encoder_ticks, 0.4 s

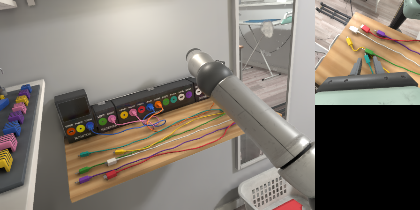R joints 2 55 -53 59 15 98 120, 527 -310 45, -48 -13 -87, -26 97 0, 34. Torso joints 460. Base. Camera -17 473 482, 72 -57 -40, -66 -73 -15
2074,2677,1450,2717,2223,3159,3409,34,460,0,0,2048

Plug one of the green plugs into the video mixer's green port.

2084,2685,1449,2709,2235,3171,3435,34,460,0,0,2048
